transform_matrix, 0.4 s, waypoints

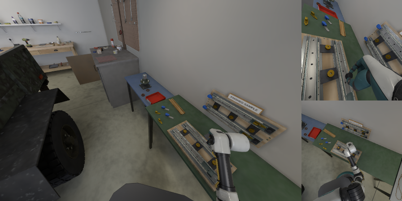R 468 -283 91, 1 0 -100, 100 -1 1, 5, tips 15 32 124, 16 60 126, 7 45 63, -10 43 56, -22 42 51. Base. Camera 75 14 698, 75 16 -64, 20 -98 0
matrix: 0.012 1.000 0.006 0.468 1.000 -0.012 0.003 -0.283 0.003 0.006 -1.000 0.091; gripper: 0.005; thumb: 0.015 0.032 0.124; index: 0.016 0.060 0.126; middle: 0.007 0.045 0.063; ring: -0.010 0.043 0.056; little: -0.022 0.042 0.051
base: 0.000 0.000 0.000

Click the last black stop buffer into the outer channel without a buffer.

matrix: 0.172 0.985 0.004 0.411 0.985 -0.172 0.003 -0.305 0.004 0.004 -1.000 0.091; gripper: 0.000; thumb: 0.020 0.063 0.110; index: 0.022 0.029 0.109; middle: 0.007 0.044 0.064; little: -0.022 0.042 0.050
